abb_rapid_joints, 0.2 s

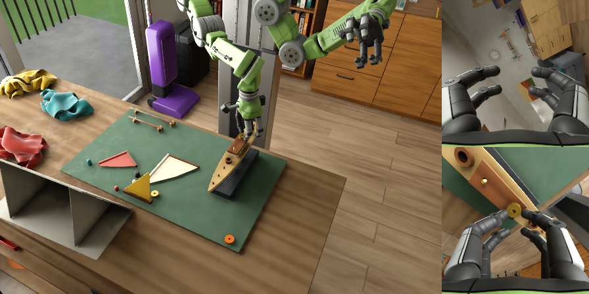R joints -50 20 35 46 139 127 -40, 404 221 157, -5 5 -100, -69 -72 0, 20, tips 19 -18 147, 18 17 147, -18 17 147, -18 -17 146. L joints 88 -20 46 112 122 -113 -34, 342 481 492, 100 0 -9, -8 50 -86, 46, tips 18 31 131, 18 -31 131, -18 -31 131, -18 31 131. Torso joints 818. Base. Camera 1243 535 935, -65 -32 -69, -45 89 1
T_ROB_R: MoveAbsJ [-50.3,20.5,35.0,46.5,139.0,126.7,-40.2], vmax, fine, tool0;
T_ROB_R: g_MoveTo 19.9;
T_ROB_R: Set_thumb [18.9,-18.4,147.3];
T_ROB_R: Set_index [18.4,17.5,146.8];
T_ROB_R: Set_middle [-18.4,17.1,146.8];
T_ROB_R: Set_ring [-18.4,-17.2,146.4];
T_ROB_L: MoveAbsJ [88.0,-19.5,46.3,111.9,122.2,-113.3,-33.9], vmax, fine, tool0;
T_ROB_L: g_MoveTo 46.1;
T_ROB_L: Set_thumb [18.0,31.2,130.6];
T_ROB_L: Set_index [18.4,-30.9,130.9];
T_ROB_L: Set_middle [-18.4,-30.5,130.7];
T_ROB_L: Set_ring [-18.4,30.7,130.6];
Set_torso [818.2];
Set_base [0.0,0.0,0.0];

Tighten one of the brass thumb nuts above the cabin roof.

T_ROB_R: MoveAbsJ [-50.3,20.0,35.4,46.7,138.7,127.2,-40.4], vmax, fine, tool0;
T_ROB_R: g_MoveTo 12.5;
T_ROB_R: Set_thumb [19.0,-14.4,143.4];
T_ROB_R: Set_index [18.4,24.4,146.8];
T_ROB_R: Set_middle [-18.4,23.1,146.8];
T_ROB_R: Set_ring [-18.4,-22.9,146.3];
T_ROB_L: MoveAbsJ [88.1,-19.6,46.4,112.0,122.3,-113.4,-33.9], vmax, fine, tool0;
T_ROB_L: g_MoveTo 46.0;
T_ROB_L: Set_thumb [18.1,31.2,130.6];
T_ROB_L: Set_index [18.4,-30.9,131.0];
T_ROB_L: Set_middle [-18.4,-30.1,130.6];
T_ROB_L: Set_ring [-18.4,30.7,130.7];
Set_base [0.3,0.1,0.0];
